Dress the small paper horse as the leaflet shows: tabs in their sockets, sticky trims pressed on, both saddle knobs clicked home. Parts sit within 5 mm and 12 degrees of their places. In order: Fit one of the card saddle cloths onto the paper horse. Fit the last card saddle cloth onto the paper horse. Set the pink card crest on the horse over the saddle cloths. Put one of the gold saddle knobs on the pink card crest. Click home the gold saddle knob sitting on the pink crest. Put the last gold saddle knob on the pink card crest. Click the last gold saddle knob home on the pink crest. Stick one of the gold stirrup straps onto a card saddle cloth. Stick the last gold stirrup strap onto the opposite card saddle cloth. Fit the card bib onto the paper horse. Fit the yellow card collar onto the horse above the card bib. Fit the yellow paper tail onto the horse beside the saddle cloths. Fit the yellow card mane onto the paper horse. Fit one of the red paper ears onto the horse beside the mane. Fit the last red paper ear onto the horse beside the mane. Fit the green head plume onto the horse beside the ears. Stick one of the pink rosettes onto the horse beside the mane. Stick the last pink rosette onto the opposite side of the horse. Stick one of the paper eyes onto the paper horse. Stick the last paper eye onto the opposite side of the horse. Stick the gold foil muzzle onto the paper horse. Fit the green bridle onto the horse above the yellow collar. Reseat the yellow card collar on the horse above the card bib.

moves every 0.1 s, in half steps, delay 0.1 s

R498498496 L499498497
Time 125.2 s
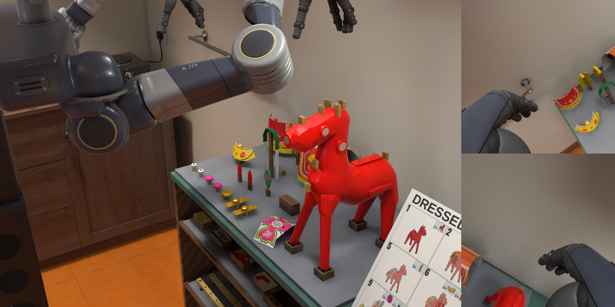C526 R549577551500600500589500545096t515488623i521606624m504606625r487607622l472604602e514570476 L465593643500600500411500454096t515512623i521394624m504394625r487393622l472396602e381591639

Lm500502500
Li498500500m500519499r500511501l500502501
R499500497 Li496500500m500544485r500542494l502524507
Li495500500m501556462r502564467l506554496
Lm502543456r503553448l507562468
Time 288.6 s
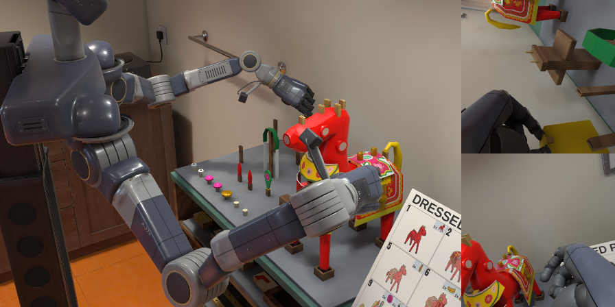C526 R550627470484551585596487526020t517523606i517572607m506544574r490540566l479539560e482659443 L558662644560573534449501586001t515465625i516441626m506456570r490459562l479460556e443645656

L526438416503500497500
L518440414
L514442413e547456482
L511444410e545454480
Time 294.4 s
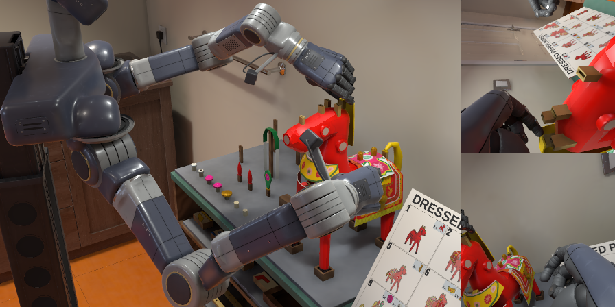C526 R550627470484551585596487526020t517523606i517572607m506544574r490540566l479539560e482659443 L560609530562571533450502587015t515475624i515435626m506457573r490460565l478461559e487600601

Lt500500501i500501499
L490492499t500497500i500503499m500500499r500500499l501500499
L485484496m500500497r500500498l501500498
L476474489r500500497l501500497
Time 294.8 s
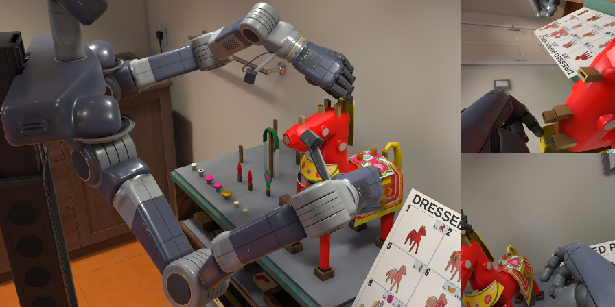C526 R550628470484551585596487526020t517523606i517572607m506544574r490540566l479539560e482659443 L560608530562571533450503587013t515474624i515436625m507457573r490459565l479461559e486600601

L470470487i500497501m500500502r500500502l500500501
L470470487t500498500i500501500m500500501r500500501l500500501
L477474492t500498500i500501500m500500499r499500500l500499500
L487484496t500500501i500498500m500500501r500500501l500500501
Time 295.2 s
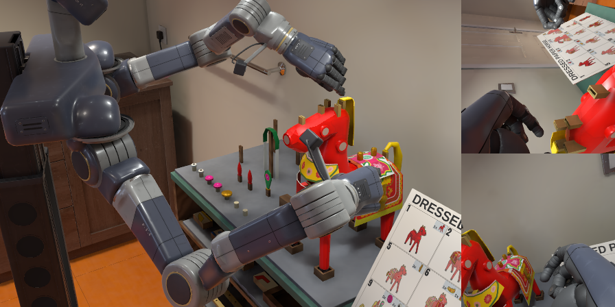C526 R550627470484551585596487526020t517523606i517572607m506544574r490540566l479539560e482659443 L554602527562571533451503587011t515472624i515436625m507457573r490459565l479461559e486596599

hold
Lr500500502
hold
hold
R498500501 L495500503e499494504
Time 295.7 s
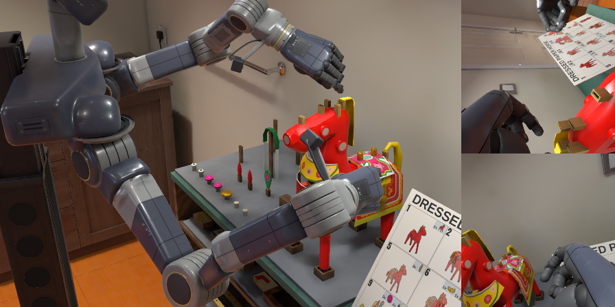C526 R550628470484551585596487526020t517523606i517572607m506544574r490540566l479539560e482659443 L554601526562571533450503587013t515473625i516434625m507457574r490460566l479461559e486595599

Re497492503 Le500490508
Re492488506 L498500501e504488507
Re492486506 Le506488508
Re492484506 L497500503e504488509
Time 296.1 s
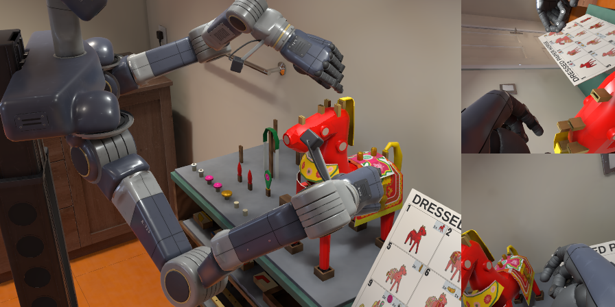C526 R550628470484551585596487526020t517523606i517572607m506544574r490540566l479539560e481657444 L553601526562571533450503587013t515473625i516434625m507457574r490460566l479461560e486593600

Re492486506 L497498503e504488507
R498496501e495486505 Le503490505
Re499490504
hold
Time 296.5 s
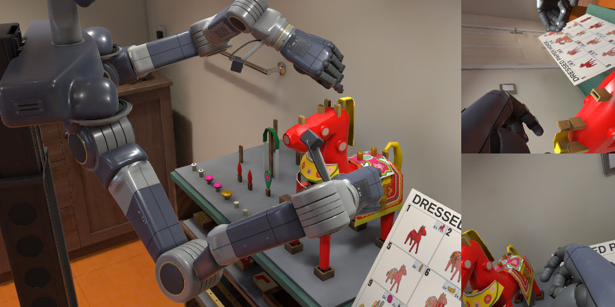C526 R550628470484551585596487526020t517523606i517572607m506544574r490540566l479539560e479654445 L553601526562571533450503587013t515473625i516434625m507457574r490460566l479461560e486590602

hold
hold
Lt500502500i500497501m499500502
Lt499512502i501489502m499497518
Lt500524502i504474502m497478541
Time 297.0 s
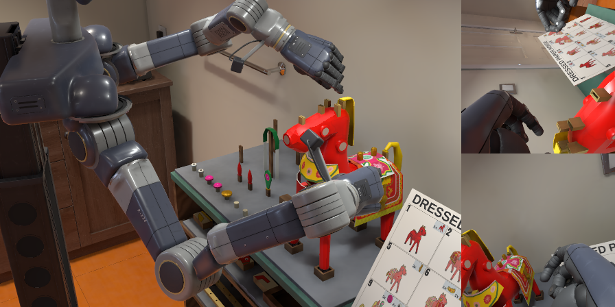C526 R550628470484551585596487526020t517523606i517572607m506544574r490540566l479539560e479654446 L554601526562571533450502587013t515473625i516433625m506457575r490460566l479461560e486590602

Lt500530500i504471500m499455547
Lt501528496i505477498m500448532
Lt500518496i505487498m502462512
Li504491497m502483501
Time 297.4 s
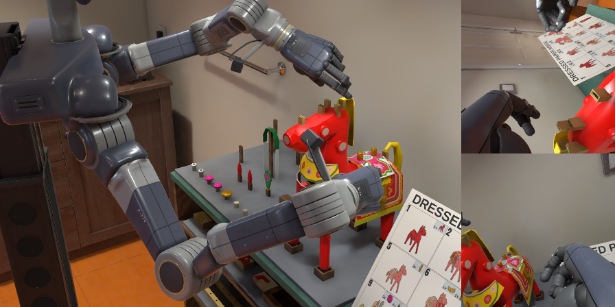C526 R550627470484551585596487526020t517523606i517572607m506544574r490540566l479539560e479654446 L553601526562571533450502587077t515503626i520403627m504418625r490460566l479461560e486590602

Li502495498m501487499
Li501497499
Li500501501
L496498507498500499500t500494501i500511501m500509500
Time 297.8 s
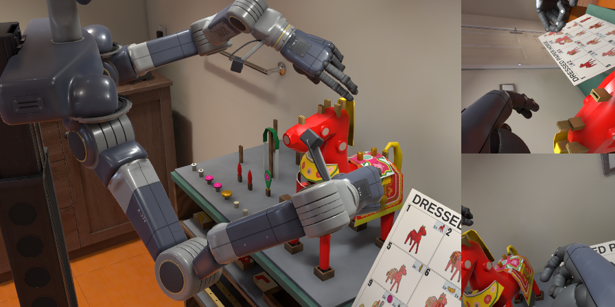C526 R550627470484551585596487526020t517523606i517572607m506544574r490540566l479539560e479654446 L553601526562571533450502587096t515512623i523395624m506395625r490460566l479461560e486590602

L491498518494498500500t500489501i500516501m500512500
L485500537489492503500t500485501m500512500
L478500556484486504500t500487500i500511500m500512500
L471506573480482505500t500488500i500512500m500512500e485514567
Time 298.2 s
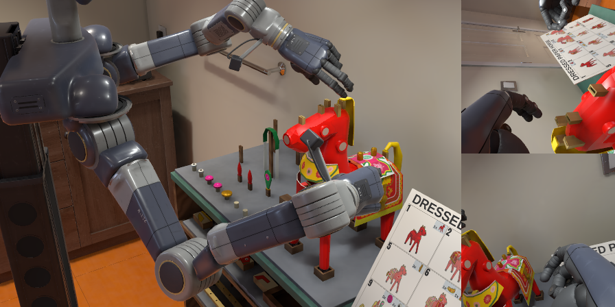C526 R550627470484551585596487526020t517523606i517572607m506544574r490540566l479539560e479654446 L552601530560573532448506585080t515502624i523409625m506405625r490459566l479461560e486591606

L465516586477480508500t500486500i500512500m500512500e477520581
L462526591474478509500t500487500i500511500m500512500
L460536589474478511500t500489500i500512500m500512500
L459546584476476512500t500490500i500511500m500512500
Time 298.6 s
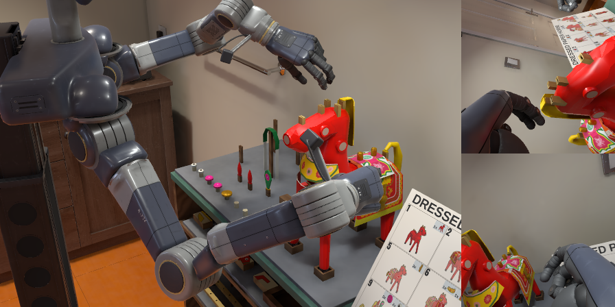C526 R550627470484551585596487526020t517523606i517572607m506544574r490540566l479539560e479654446 L545605548552581527436517575050t515486624i523423625m506419625r490459566l479461560e481596623

L459554580476476510500t500491500i500506500m500510500
L460560576478478510500t500496500i500503500m500505500e454556568
L458562573478478512500t500497500m500503500
L458564573478478512500t500500499i500502500
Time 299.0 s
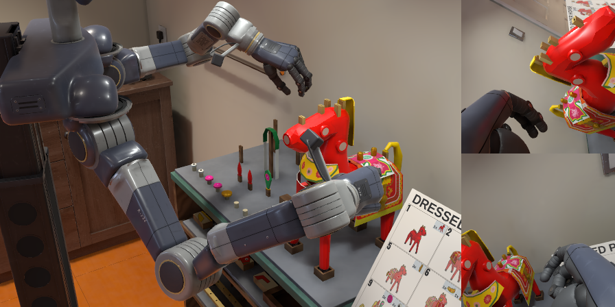C526 R550627470484551585596487526020t517523606i517572607m506544574r490540566l479539560e479654445 L536617565542589519423524559028t515475624i523433626m506432625r490459566l479461560e472608639

L459566571478478510500t500497499i500502499m500502499r500500498l500500499
L459568571480478511500t500499500i500501500m500501500r500501500l501500500
L458568569480478513500t500497500i500501500m500501500r500500499l500500499e423566538
L458568567480478513500m500501500r500500498l500500498e417568530
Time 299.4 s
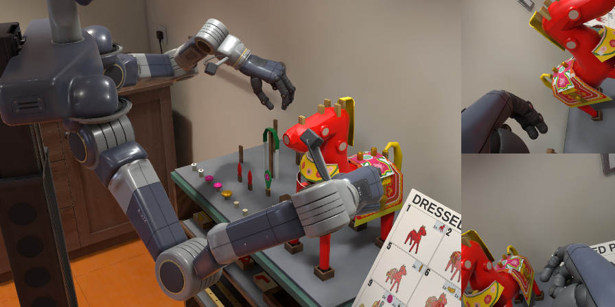C526 R550627470484551585596487526020t517523606i517572607m506544574r490540566l479539560e479654445 L527632580532594510412525540024t515474624i523435625m506434625r490460565l479461559e458624650

L458568567480478511500t500499500i500499500m500499500r500500501l500500501e411570520
L456570567480478511500m500499500r500500501l500500501e403572512
L456570567480476513500e402570501
L456572567480476513500e401566491
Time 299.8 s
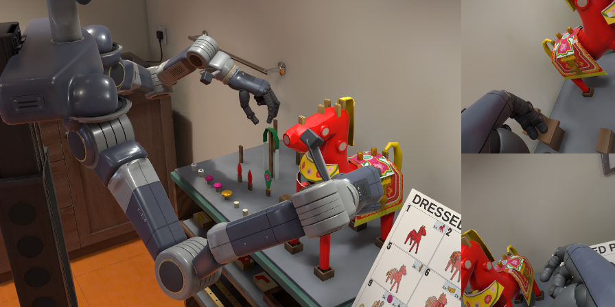C526 R550627470484551585596487526020t517523606i517572607m506544574r490540566l479539560e479654446 L518647595523597499405522521023t515472624i523434625m506434625r490460566l479461559e438640655

L459572565480476513500e400562480
L461572566480476513500e405556469
L462574566480474513500e411550462
R498500501 L463576564480474513500e419546456
